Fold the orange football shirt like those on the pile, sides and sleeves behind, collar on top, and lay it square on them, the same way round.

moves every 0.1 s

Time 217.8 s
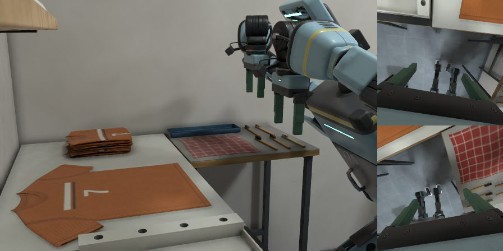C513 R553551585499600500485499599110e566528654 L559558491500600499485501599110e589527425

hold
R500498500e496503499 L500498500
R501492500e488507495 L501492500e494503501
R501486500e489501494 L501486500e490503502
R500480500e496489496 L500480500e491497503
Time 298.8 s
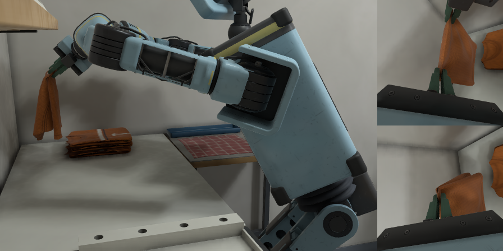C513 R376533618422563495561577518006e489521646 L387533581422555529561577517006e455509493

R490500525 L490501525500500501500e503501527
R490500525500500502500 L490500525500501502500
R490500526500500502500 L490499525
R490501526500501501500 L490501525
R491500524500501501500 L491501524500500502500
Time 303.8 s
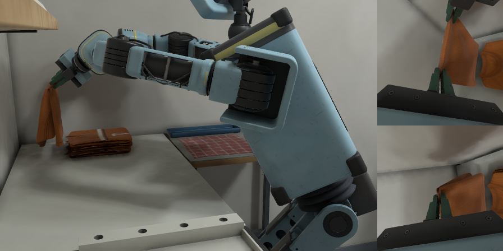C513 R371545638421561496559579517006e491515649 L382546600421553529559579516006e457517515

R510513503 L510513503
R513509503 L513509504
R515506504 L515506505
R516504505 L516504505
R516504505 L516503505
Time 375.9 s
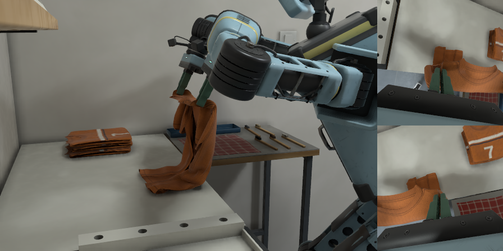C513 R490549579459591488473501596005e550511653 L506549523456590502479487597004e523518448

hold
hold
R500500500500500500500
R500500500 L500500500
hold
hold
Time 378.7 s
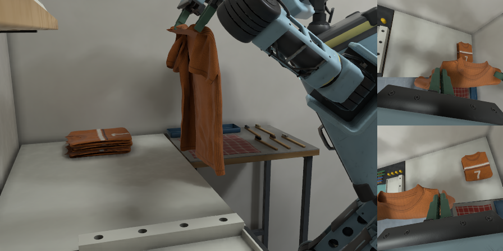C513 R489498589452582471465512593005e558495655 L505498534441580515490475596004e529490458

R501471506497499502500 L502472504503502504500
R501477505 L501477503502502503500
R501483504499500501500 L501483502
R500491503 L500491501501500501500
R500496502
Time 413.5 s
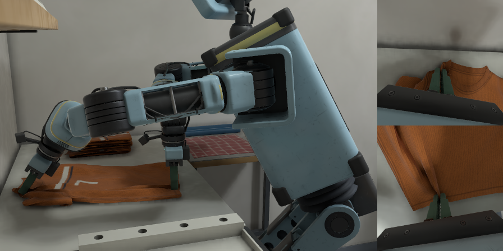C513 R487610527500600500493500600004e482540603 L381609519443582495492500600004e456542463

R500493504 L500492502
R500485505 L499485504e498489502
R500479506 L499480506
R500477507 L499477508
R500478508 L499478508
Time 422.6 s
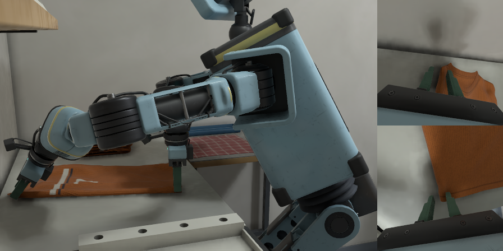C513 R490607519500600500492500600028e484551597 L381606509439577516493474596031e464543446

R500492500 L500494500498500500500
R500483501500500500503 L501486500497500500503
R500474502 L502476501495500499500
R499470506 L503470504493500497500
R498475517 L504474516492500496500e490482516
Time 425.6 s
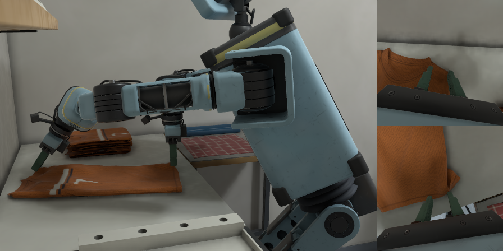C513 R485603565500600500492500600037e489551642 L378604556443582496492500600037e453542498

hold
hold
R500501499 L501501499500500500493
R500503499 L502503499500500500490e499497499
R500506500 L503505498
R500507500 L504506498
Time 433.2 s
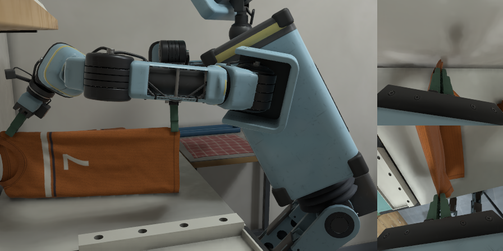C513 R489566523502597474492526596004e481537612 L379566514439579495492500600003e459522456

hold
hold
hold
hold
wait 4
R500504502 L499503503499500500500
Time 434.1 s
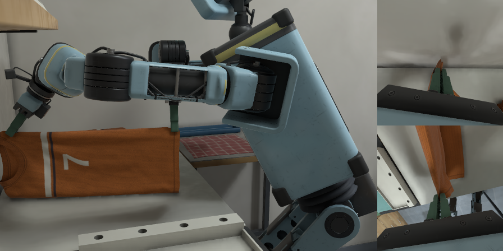C513 R489566523502597474492526596004e481537612 L379566514439579495492500600003e459522456

R500508504499500499500 L499506506498500499500
R500513506498500499500 L499509510497500499500
R500516508498500500500 L499511512496500499500
R500518508498500500500 L499513513496500499500
R500518508498500499500 L499512513496500499500
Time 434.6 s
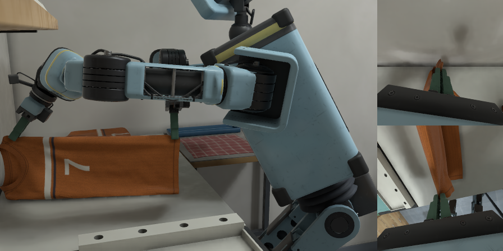C513 R488574527502596471492529595004e482543617 L379571520440579490492506599003e456523463

R500517508497500499500 L499512513496500499500
R500517509497500500500 L499512513496500499500
R500517510497500500500 L499513513495500499500
R500517509497500500500 L498512513495500499500
R500517509497500500500 L498513513495500499500
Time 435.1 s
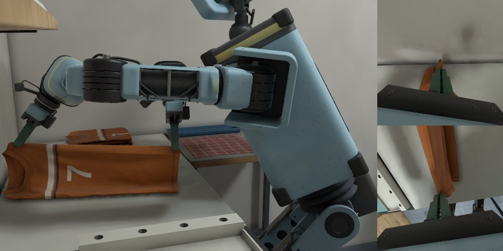C513 R488583531502594466493534594004e484551625 L378578527442580484492514599003e454526473

R500517510498500499500 L499513513495500499500e497501521
R499516511498500499500 L499513514496500499500
R499515512497500500500 L499512514496500500500
R500515512497500500500 L499514513496500500500
R500514512497500499500 L498514514497500500500
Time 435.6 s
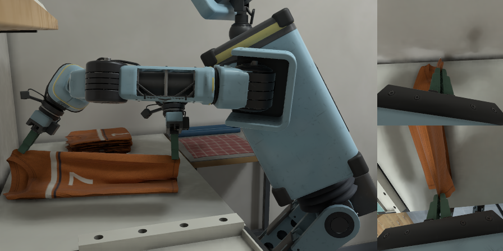C513 R488592537503592462493538592004e488557634 L377585534443579477492522597003e452528485

R500514512 L499514514498500499500
R499514513498500500500 L499514514498500500500
R499514514 L499514513498500500500
R499513515499499500500 L499514514
R499512515499500500500 L498513514
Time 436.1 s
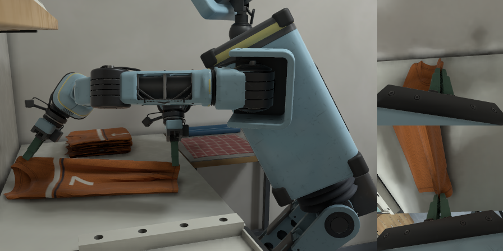C513 R487599545503591459493541591004e494562644 L377592541444579474492526596003e452534495

R499510516499500500500 L498515514500500501500
R499509517 L499514513
R499509517499500499500 L499514513
R499509517 L498513512500501501500
R499508518500500500500 L499513513
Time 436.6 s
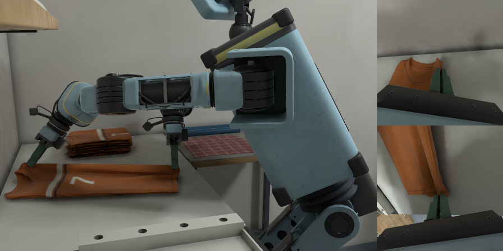C513 R486604554504590457493543590004e500564653 L376600549443578475492526596003e454539504

R499507519 L499513512
R498506519 L499512511500500501500
R499504515 L499510509
R499502511 L499506506
L500503502
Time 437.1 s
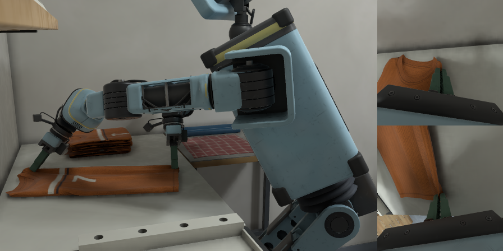C513 R486607562503590458493543590004e505564660 L376606554442577475492526596003e456544511

hold
R500500500 L500501500
hold
R500500501500500500505 L500500500500500500506
L500499501
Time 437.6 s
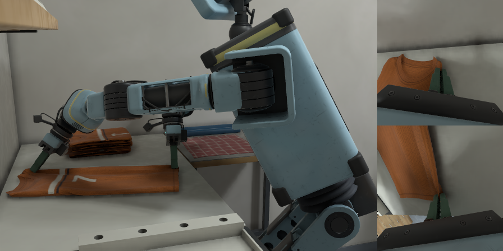C513 R486607563503591458493542590005e506564661 L376606554442577475492526596008e456544511

R500499502500500500510 L499499502500500500506
R500499503 L499500504
R499498505500500500507 L500500505500500500507
R499498505 L500499506
R499498505500500500506 L500499506500500500507
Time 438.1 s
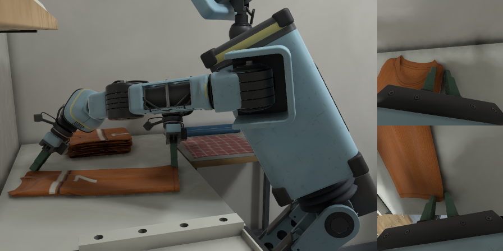C513 R485607565503591458493542590022e507563662 L376606556442577475492526596021e457545514

R500498505 L500499505
R500498505 L499499505
R500499503 L499499504
R500500502 L500499503
R500500501
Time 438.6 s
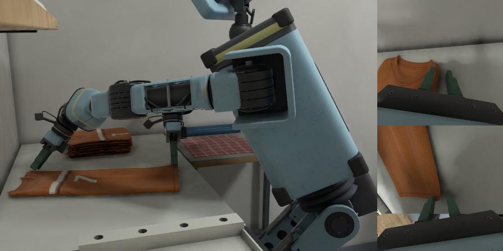C513 R485606567503591458493542590028e508563664 L375605558442577475492526596028e459545518

L500500501
hold
hold
R499491502501498501505 L500492500501498501505
R498482503503497502510 L501483499502497501510
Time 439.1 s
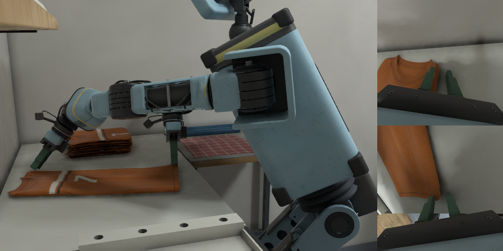C513 R485604567503591458491542590031e507562664 L376604559442577474491525596033e459544518

R497474503504500500500 L503474499502500499500e493479485
R496470502504506497504 L506471497502505496504
R491473500504512496500 L509472493502509494500
R485479498504515495505 L513477487501512493505
R481483497503516494500 L515480482500513492500
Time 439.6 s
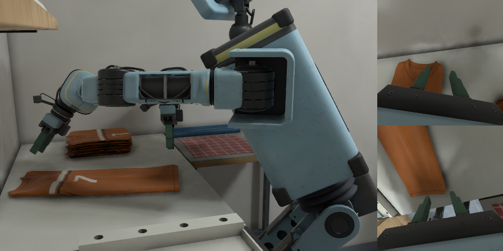C513 R481591568502593464506535593047e501553661 L380590556445582483503522597047e453533503

R480484497502516493505 L516480480500513492505
R479486497502516494500 L518482480501514493500
R478487497503517494505 L519483479501514494505e501486457
R477488497502517494500 L518485478500514494500e504486460
R477489497502517495504 L518487479500515494504
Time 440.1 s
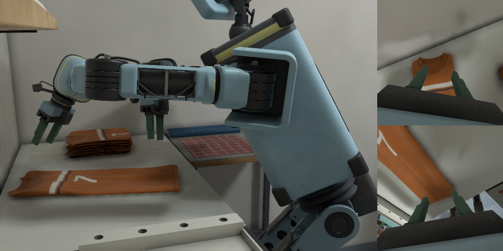C513 R470583566503594467538529588057e496548655 L389580544453588497531520593057e453525480

R478491497502516495500 L519490481501515494500
R479492497502516495505 L519492482501515495505
R480493497502517495500 L518494483501516496500
R480495497502517495505 L517497485501517496505
R480497497501517496500 L517499486502517497500
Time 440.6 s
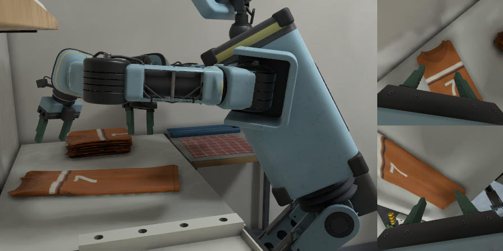C513 R459579565503595469566521572071e491544649 L399576535462592511558514580071e457525461

R481497497501516496505 L518500487503517498505
R481497497501515496500 L519500488503517499500
R481497496502515497505 L519500488503517499504
R481498496502515497500 L519501489503517500500e514503474
R481498496501514497504 L519500489503517500505e514503476
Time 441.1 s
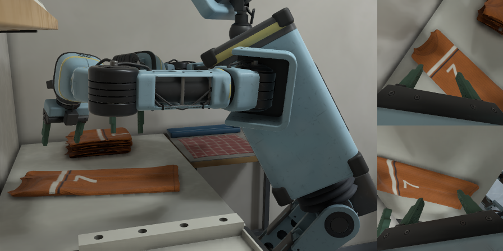C513 R448577563501596471586514550081e488542643 L409576528470591528581509558080e463527446

R480499496501514497500 L520499489503517500500e514503478
R480498496501514497505 L520499489504517501505e516504477
R481499496501514497500 L521500489504517501500
R481499495501514497505 L522501490504517500505
R480499495501514498500 L522501491504517500500
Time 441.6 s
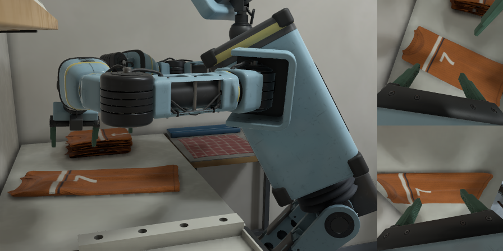C513 R438576561500596472596507526095e485540636 L421576522480589542595507529095e472530434

R480499496501514498505 L521500491504517501504
R484500496501511498500 L518500492503514501500
R489500497501508498500 L513500494502510500500
R494500499 L507500497
hold
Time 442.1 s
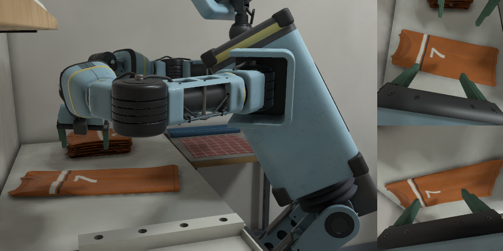C513 R431576559499597474600503508100e483538629 L429576519490586550599507508099e477532428

hold
hold
R500504498 L501505503
R499509496 L501509506
R498515493 L502514508501501499500
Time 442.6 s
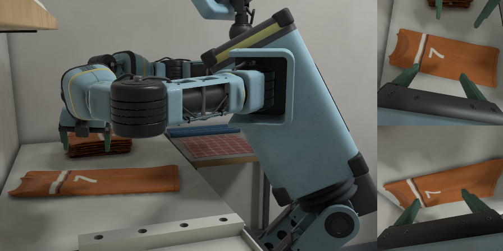C513 R430579558499597474600503509100e483539629 L429579520490586550599507508099e477532429

R498518492500501500500 L502517510503501499500
R498520490 L503520511503500499500
R498521490500500500503 L503520511503500499503e497505503
R498521492 L503520511503500499500
R499520492 L502520509
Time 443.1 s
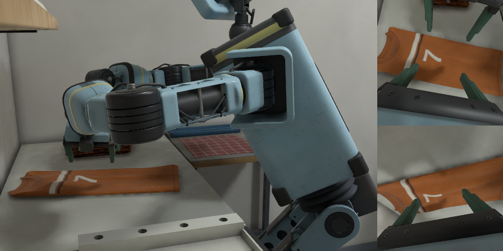C513 R429590553499597474600503508103e483544624 L431589526492584554600504508102e475536431

R500521492 L502521508502500499500
R499522493 L501522507
R500522493 L501522505501500500500
R500522493 L501521505501500500500
R500522494 L501522504501500500500
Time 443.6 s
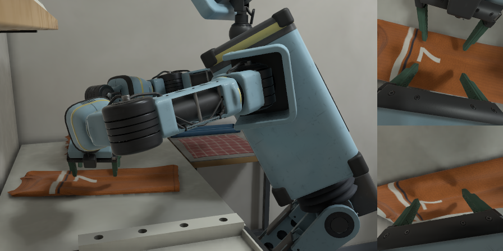C513 R429602549499597474600503508103e483549620 L431601529493582556600503508102e473541433

R500521495 L500522504
R500517496 L500517502501500501500
R501513497 L500512501e498502503
L500507500
L500502500
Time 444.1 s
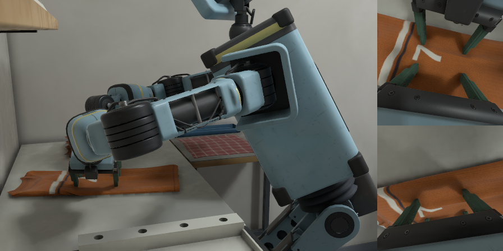C513 R429608548499597474600503508103e484553617 L431608530492582557600504508102e473544434

R500502500
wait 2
L499501500
R500502500 L499503500
R500503500 L499504500
L499504500
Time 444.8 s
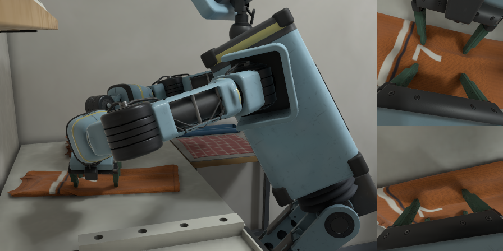C513 R429608547499597474600503508103e484553617 L431608530493582557600503508103e473544434

hold
hold
R499503500500500500494 L497504499499500499495
R497503500500500499490 L496504499499500499490
R496503500 L495503500
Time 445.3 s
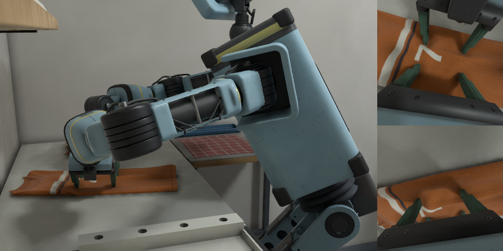C513 R429608547501597474600502508093e484553616 L431609530494582557600501508093e472545435

R496503500500500500491 L496503499500500500492
R496502500 L496503499
R496502500500500500495 L496503499500500501494
R495502500 L496503499
R495502500500500501494 L496503499499500500494
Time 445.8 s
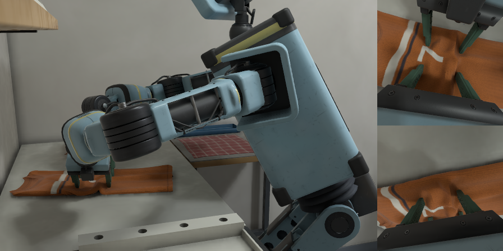C513 R427608547501596474600501508080e483553614 L429609530494581558600502508079e472545436

R496502501 L495503499
R496502501501500500493 L496503499499500500494
R496502500 L496503499
R496502499500500500495 L496503499500499500494
R496502500 L496503499
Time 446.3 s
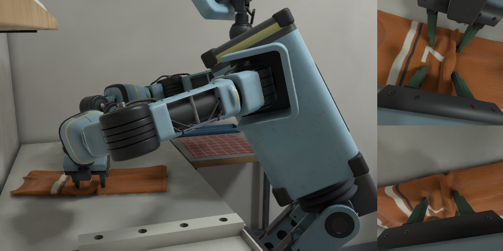C513 R426608547501597474600501508062e483552612 L427609530494582557600501508061e471545436

R496502500500500500493 L496502499499500500494
R496502501 L496503499
R496502500 L497503500
R497502500
L498502499
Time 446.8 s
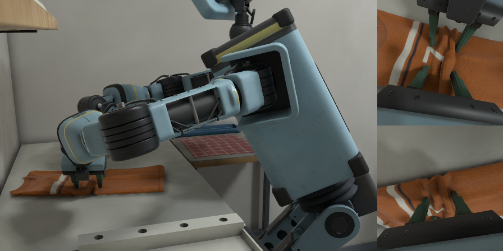C513 R424608547501597474600501508055e483552611 L426609530494582557600501508055e471545437

hold
hold
hold
R498502500500500500495 L498503500500500500494
R497502500500500500490 L497503499500500500490
R496502500 L497502499
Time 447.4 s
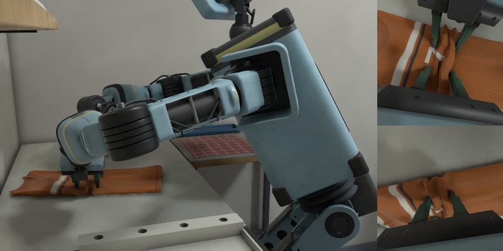C513 R423608547501597474600502508045e483552610 L425609530494582557600502508045e471545437

R496502500500500500492 L497502499500500500490
R496502500 L496503499500500500490
R496502500500500500494 L496503499499500500496
R496502500 L496502499
R497502500 L496503499
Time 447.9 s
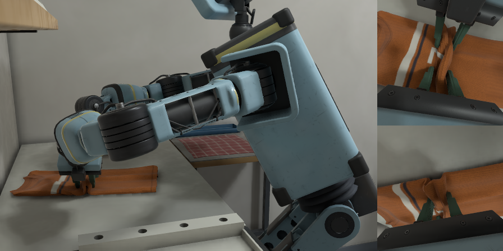C513 R422608547500596474600502508031e483551608 L424609530494582557600502508032e470546438

hold
hold
hold
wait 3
R501502501500501500509 L501502500500500500508
R502502501500501500517 L503502500500500500516
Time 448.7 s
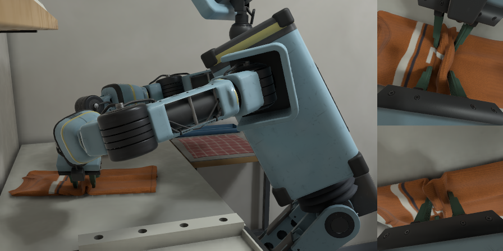C513 R422608547500596474600502508046e483551608 L423609530494582557600502508046e470546438

R504502501 L504502500
R505502500500500499508 L505503500500500500509
R505502501 L505502500
R505502501501500500509 L505502499499500500508
R505502501 L505503500
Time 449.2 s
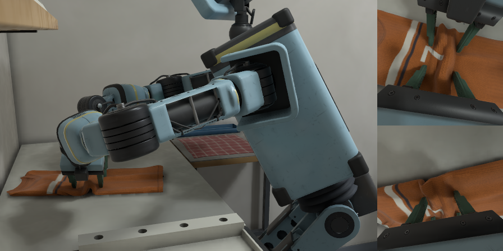C513 R424608547500597474600502508065e483552611 L426609530494582557600502508064e471546437

R504502501500500500508 L504503500500500499508
R504502501 L504502500
R505502501500500499508 L505502500500500500508
R505502501 L505502500
R505502500500500500508 L505503500499500500508
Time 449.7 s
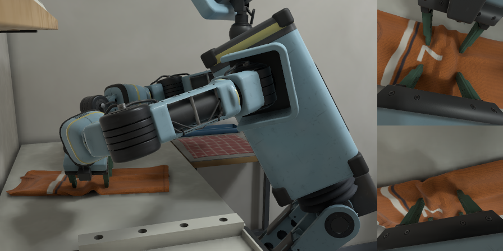C513 R426608547500597474600502508087e483552613 L428609530494582558600502508087e472546436

R505502500 L505503500
R504502501500500500508 L505502500500500500509
R504502501 L505502500500500500500
R505502501500500500509 L504503499499500500508
R505502501 L504503499
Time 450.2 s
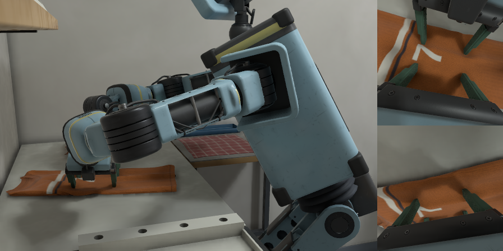C513 R428608547500596474600502508105e484553616 L430609530494582557600502508105e472545435

R504502501 L504502500
L503502500
hold
L501503499500500500500
hold
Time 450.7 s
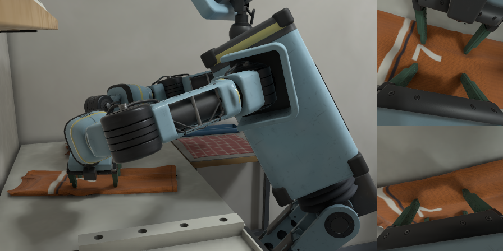C513 R429608548500596474600502508105e484553617 L431609530494582557600502508105e472545435

L501502499
R500499500501500499500 L499499499500500499500
R499495500501500498500 L497495499
R498491500 L497491500500500499500e498493501
R499489500500500500490 L499489501499500500490
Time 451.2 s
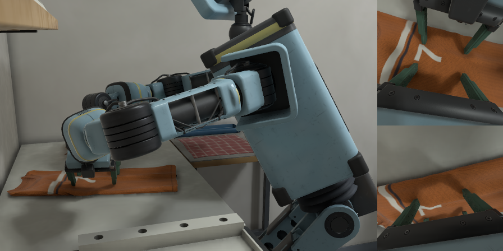C513 R429606548502597474600500508105e483552616 L430606530495582557600500508105e472544435

R500491500500500500475 L500491501499500500475
R500494499500500500460 L500495501500500500460
R500497498500500500468 L500498501500500500465
R500499498 L500499502
R500502498 L500501502
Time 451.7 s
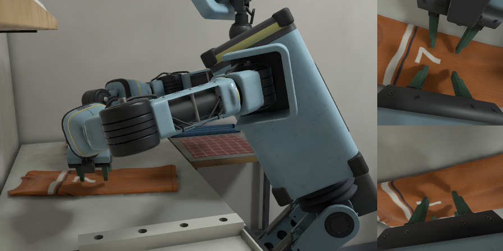C513 R429604547502597475600500508056e483550615 L430604531495582557600500508056e472543435

R500503498 L500503502
R500506498 L500507501
R500508499 L500509500
R500510500 L500509500
R500509500 L500508500
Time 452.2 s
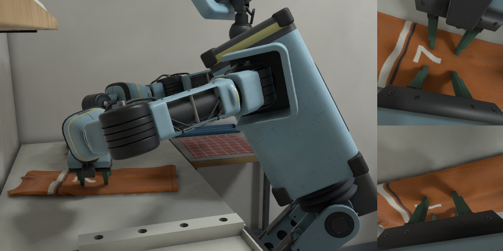C513 R429607546502597474600500508056e483552614 L430608531495582557600500508056e471544436

R500507500 L500506500
R500504500 L500505500
hold
hold
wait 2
R499502500500500500494 L499502500500500499495
